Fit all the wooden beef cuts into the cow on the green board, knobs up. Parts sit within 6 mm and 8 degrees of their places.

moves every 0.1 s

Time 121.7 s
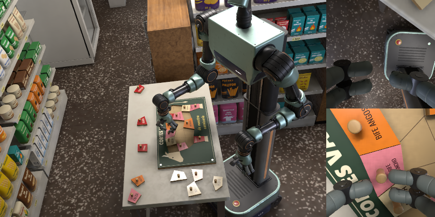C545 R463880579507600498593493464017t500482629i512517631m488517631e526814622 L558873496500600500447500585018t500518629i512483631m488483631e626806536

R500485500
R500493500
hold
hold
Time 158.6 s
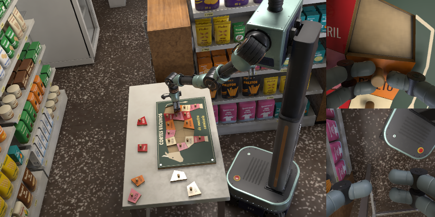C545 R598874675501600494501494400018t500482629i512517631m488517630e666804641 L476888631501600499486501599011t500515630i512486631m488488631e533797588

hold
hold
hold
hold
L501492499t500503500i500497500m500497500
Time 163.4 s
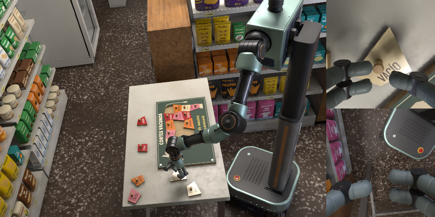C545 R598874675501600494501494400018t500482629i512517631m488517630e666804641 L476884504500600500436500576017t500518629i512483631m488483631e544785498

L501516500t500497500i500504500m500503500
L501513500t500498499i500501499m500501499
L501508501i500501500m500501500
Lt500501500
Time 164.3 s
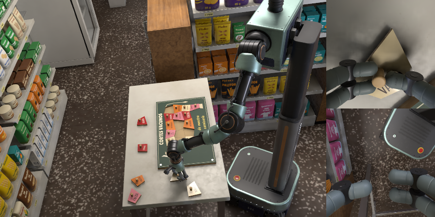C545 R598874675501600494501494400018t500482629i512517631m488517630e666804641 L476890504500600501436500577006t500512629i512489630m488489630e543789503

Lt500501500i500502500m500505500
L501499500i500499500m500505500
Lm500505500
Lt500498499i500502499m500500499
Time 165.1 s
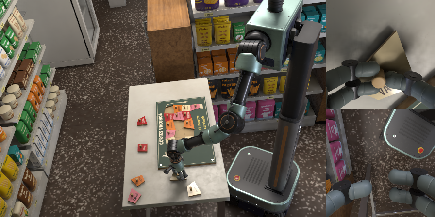C545 R598874675501600494501494400018t500482629i512517631m488517630e666804641 L476888504500600501436500577003t500512629i512491630m488493630e543788501

L501473505500502500500
L500472513500506500500
L500477525500511500500t500498499
L500485534500515500500
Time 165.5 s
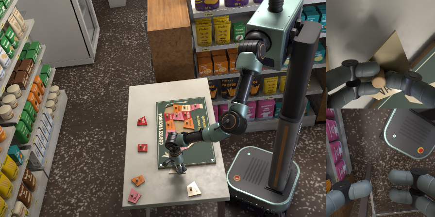C545 R598874675501600494501494400018t500482629i512517631m488517630e666804641 L476878509500600500442500582003t500512629i512491630m488493630e544782495

L500492539500518500500
L499497541500519500500
L499499542500519500500
L500499541500518500500
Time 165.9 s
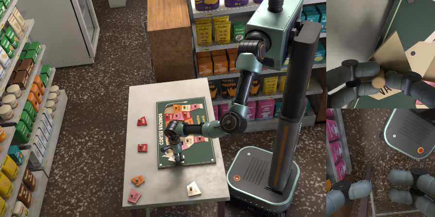C545 R598874675501600494501494400018t500482629i512517631m488517630e666804641 L476877526500600500466500594002t500511629i512491630m488493630e545789501

L500499541500518500500
L500499542500519500500
L500499541500519500500
L499499542500519500500
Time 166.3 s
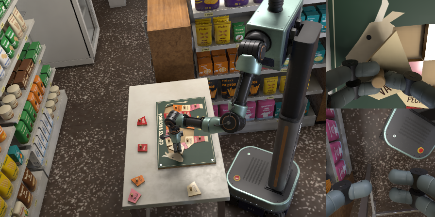C545 R598874675501600494501494400018t500482629i512517631m488517630e666804641 L476877543500600500493500600002t500511629i512491630m488493630e546798512

L499499540499518500500
L500499541499519500500
L500499541500519500500
L500499541500519500500
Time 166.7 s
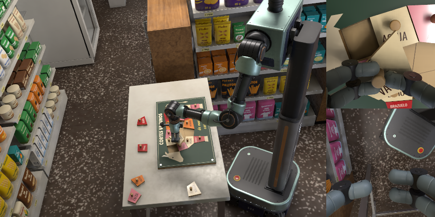C545 R598874675501600494501494400018t500482629i512517631m488517630e666804641 L476877560500600499520501598002t500511629i512491630m488493630e547806527

L500499540500518500500
L500499541500518500500
L499499541500519500500
L500499541500519500500
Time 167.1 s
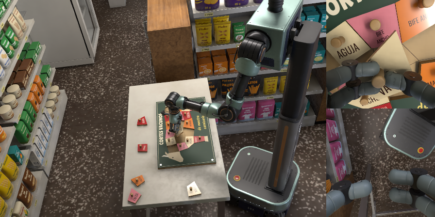C545 R598874675501600494501494400018t500482629i512517631m488517630e666804641 L476877578500600499546501589002t500511629i512491630m488493630e547810543

L500499539500518500500
L500499538500517501500
L500499533500515501500
L501504523500511500500
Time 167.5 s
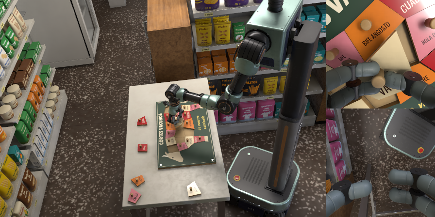C545 R598874675501600494501494400018t500482629i512517631m488517630e666804641 L476877591500600499564501577002t500511629i512491630m488493630e547811556

L500511513500507500500
L501516504
L501515501
L501510500
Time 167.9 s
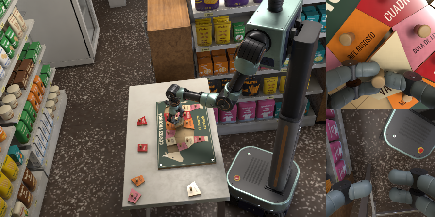C545 R598874675501600494501494400018t500482629i512517631m488517630e666804641 L477883597500600498571501571002t500511629i512491630m488493630e546810561

hold
L501500499
hold
hold
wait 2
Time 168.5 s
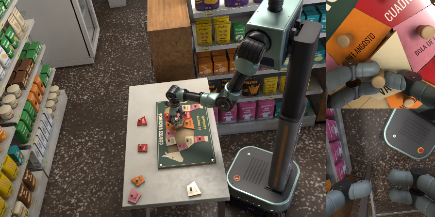C545 R598874675501600494501494400018t500482629i512517631m488517630e666804641 L477884597500600499571501571002t500511629i512491630m488493630e546810561

hold
L500499499
hold
L500499499
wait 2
L503500500500497501500
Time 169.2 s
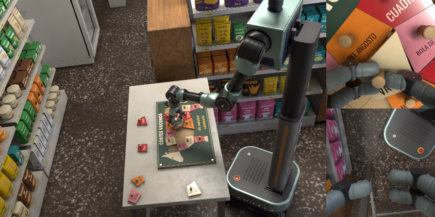C545 R598874675501600494501494400018t500482629i512517631m488517630e666804641 L476884596500600499570501571002t500511629i512491630m488493630e545810560

L504500500501495502500
L504501500501495502500
L502501500
L501503500
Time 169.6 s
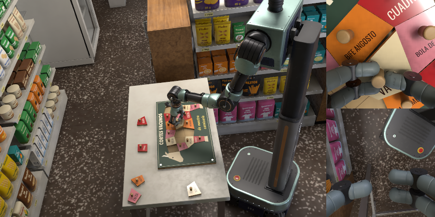C545 R598874675501600494501494400018t500482629i512517631m488517630e666804641 L477885596498600499566502575002t500511629i512491630m488493630e547811560

L501504499
L500504500
L500505500
L500504501
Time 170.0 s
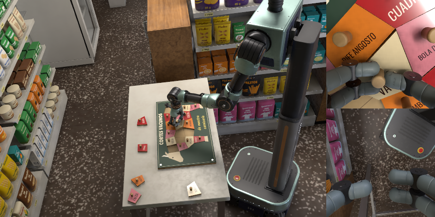C545 R598874675501600494501494400018t500482629i512517631m488517630e666804641 L477887596498600499566502575002t500511629i512491630m488493630e547810560

L500503501
L500502500
Lt500499500m500501499
L501500500t500499500i500501500
Lt500501500i500499500m500499500
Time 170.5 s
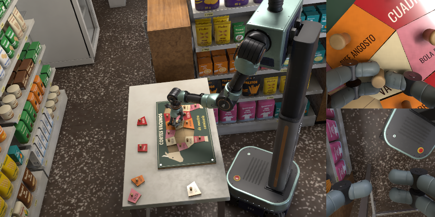C545 R598874675501600494501494400018t500482629i512517631m488517630e666804641 L477888597498600499566502575002t500512629i512491631m488493630e546810561

Lt500502500i500498500m500497500
Lt500504500i500496500m500496501
Lt500504500i500496500m500496500
Lt500502500m500497500
Lt500501500i500498500m500496500
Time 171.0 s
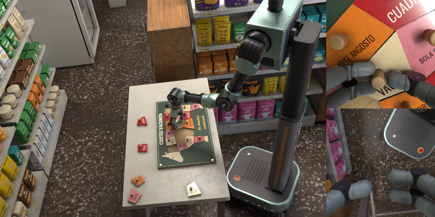C545 R598874675501600494501494400018t500482629i512517631m488517630e666804641 L477888597498600499566502575011t500516629i512486631m488488630e546810561

hold
Lm500497501
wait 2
L500492499t500502500i500498500m500497500
L500484499
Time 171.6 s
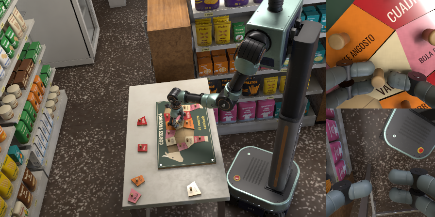C545 R598874675501600494501494400018t500482629i512517631m488517630e666804641 L477888597498600499566502575014t500516629i512485631m488485631e546810561

L501477498i500498500
L502476495
L504483485500499500500
L506492473
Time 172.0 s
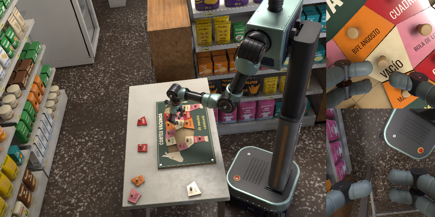C545 R598874675501600494501494400018t500482629i512517631m488517630e666804641 L477879594497600499566502575017t500518629i512483631m488483631e548811557

L508498460500498500500
L508499452
L509500447500498500500
L509499447501498499500
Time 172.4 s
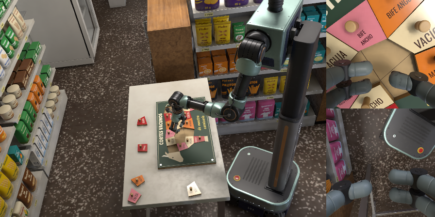C545 R598874675501600494501494400018t500482629i512517631m488517630e666804641 L480879575497600499564502577017t500518629i512483631m488483631e551811539

L510499447
L510499447500498500500
L510500447500498500500
L510499446500498500500
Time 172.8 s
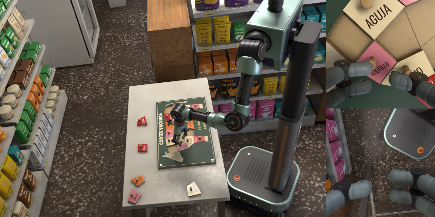C545 R598874675501600494501494400018t500482629i512517631m488517630e666804641 L483879553498600500562501579017t500518629i512483631m488483631e552803517

L509499447
L509499448500498499500
L510499448500498499500
L510499447500498500500
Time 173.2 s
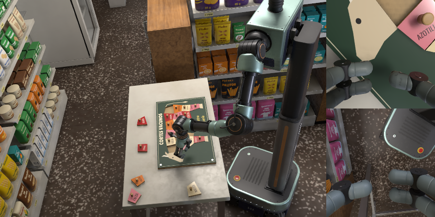C545 R598874675501600494501494400018t500482629i512517631m488517630e666804641 L485879530499600500560501580017t500518629i512483631m488483631e552789499

L510499448500498500500
L509499448
L509499448500499500500
L510499447500498500500
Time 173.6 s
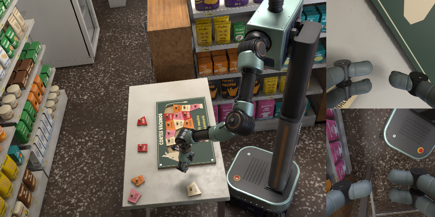C545 R598874675501600494501494400018t500482629i512517631m488517630e666804641 L488879508499600500558500581017t500518629i512483631m488483631e549773487

L510499449
L509500451500498499500
L508502459
L506504469500499500500
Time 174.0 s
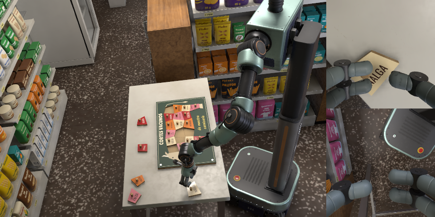C545 R598874675501600494501494400018t500482629i512517631m488517630e666804641 L491879488500600501556500583017t500518629i512483631m488483631e548765484

L504504482
L503504494
L501502499
hold
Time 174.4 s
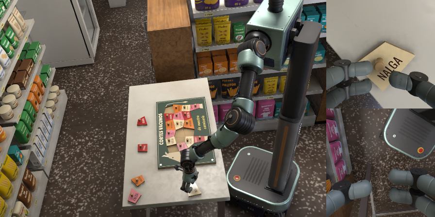C545 R598874675501600494501494400018t500482629i512517631m488517630e666804641 L491881483499600501556500583017t500518629i512483631m488483631e548767484

L501499501
hold
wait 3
L501498502
hold
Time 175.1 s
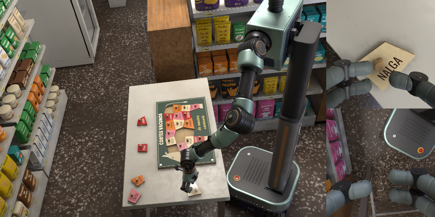C545 R598874675501600494501494400018t500482629i512517631m488517630e666804641 L492881483500600501556500583017t500518629i512483631m488483631e548767484

hold
hold
L500505500
L500512500499500500500t500499500i500501500
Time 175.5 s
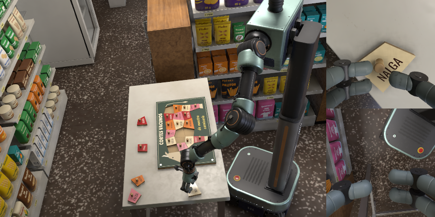C545 R598874675501600494501494400018t500482629i512517631m488517630e666804641 L492883483500600501556500583017t500518629i512483631m488483631e549768484

L501516501t500497499i500502499m500502499
L501516501t500497500i500503500m500503500
L501513501t500499500i500501500m500501500
L501508501t500499500i500501500m500501500
